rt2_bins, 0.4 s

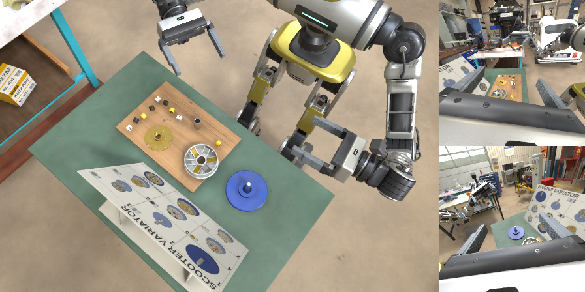R 392 -167 331, 45 87 -22, 89 -45 5, 110. L 403 143 307, 1 -100 -7, -96 1 -30, 110. Base. Camera 794 141 1002, -34 -20 -92, -56 83 3

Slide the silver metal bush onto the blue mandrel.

0 138 154 82 108 138 150 0 128 128 128 128 128 128 0 128 128 128
